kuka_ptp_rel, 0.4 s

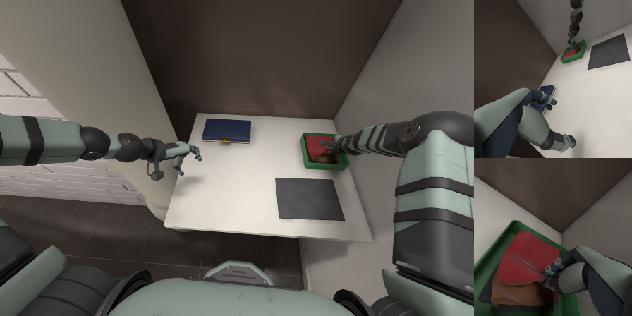R joints 110 18 -2 76 2 7 7, 641 -353 54, 10 10 -99, 91 -41 6, 0, tips 8 30 105, 19 38 104, 6 43 106, -8 36 47. L joints 148 45 7 127 0 -1 -60, 439 186 175, -3 -20 -98, -80 59 -9, 60, tips 13 -3 104, 20 -76 106, 5 -75 105, -8 -34 56. Torso joints 789. Base. Head 5 54. Camera 128 6 672, 58 5 -81, 8 -100 0

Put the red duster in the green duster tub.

R: PTP_REL {A1 -0.18, A2 -1.71, A3 -0.96, A4 6.50, A5 1.66, A6 12.74, A7 -0.84}
L: GRIP(60.3)
